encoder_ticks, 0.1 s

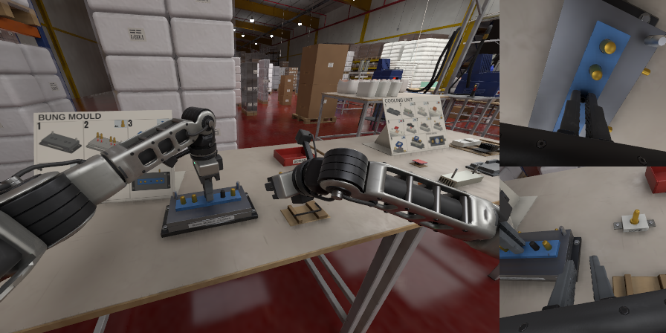R joints 70 47 -64 122 -136 69 50, 521 -105 970, 75 32 -58, 39 -92 0, 20. L joints 86 9 -69 54 -105 104 153, 566 71 918, 0 -1 -100, 94 34 0, 9. Torso joints 320. Base. Head -5 27. Camera 131 -8 1224, 89 -8 -45, -9 -100 0
2849,2580,1320,3436,495,2836,2617,20,3030,2147,1261,2661,855,3228,3786,9,320,0,0,2048,1991,2352

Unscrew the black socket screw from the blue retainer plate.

2849,2580,1320,3436,495,2836,2616,20,3032,2144,1258,2656,852,3229,3783,0,320,0,0,2048,1990,2353
